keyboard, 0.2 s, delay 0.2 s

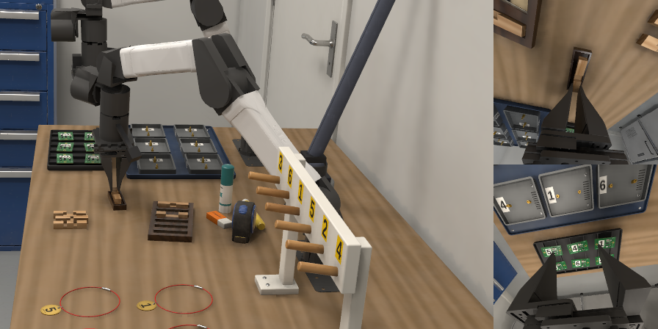R -266 523 1829, 3 100 -2, 23 -3 -97, 75. L -220 613 1541, -4 99 13, -96 0 -29, 11. Camera 1442, 2 33 94, 100 -7 0

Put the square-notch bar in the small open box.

L> x4
